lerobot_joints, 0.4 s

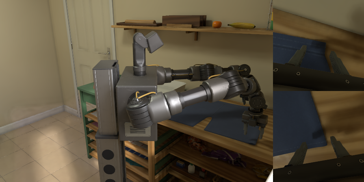R joints 106 -10 -125 59 -56 30 -69, 634 20 49, 9 11 -99, 81 -58 1, 64. L joints 87 16 -65 14 -67 -43 -52, 769 431 48, 30 37 -88, 81 -59 3, 64. Torso joints 618. Base. Camera 128 -1116 704, -8 94 -34, 100 7 -4
{"right_j1.pos": 105.9, "right_j2.pos": -9.8, "right_j3.pos": -125.2, "right_j4.pos": 58.5, "right_j5.pos": -55.9, "right_j6.pos": 29.7, "right_j7.pos": -69.2, "right_grip.pos": 59, "left_j1.pos": 86.8, "left_j2.pos": 16.4, "left_j3.pos": -65.3, "left_j4.pos": 14.5, "left_j5.pos": -67.4, "left_j6.pos": -43.1, "left_j7.pos": -52.0, "left_grip.pos": 59, "t1.pos": 618.4, "forward.pos": 0.0, "left.pos": 0.0, "turn_left.pos": 0.0}

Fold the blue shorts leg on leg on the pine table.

{"right_j1.pos": 103.3, "right_j2.pos": -9.5, "right_j3.pos": -125.8, "right_j4.pos": 57.3, "right_j5.pos": -54.3, "right_j6.pos": 29.2, "right_j7.pos": -69.8, "right_grip.pos": 59, "left_j1.pos": 83.9, "left_j2.pos": 15.3, "left_j3.pos": -63.4, "left_j4.pos": 15.0, "left_j5.pos": -62.6, "left_j6.pos": -48.8, "left_j7.pos": -54.9, "left_grip.pos": 59, "t1.pos": 619.8, "forward.pos": 0.0, "left.pos": 0.0, "turn_left.pos": 0.0}
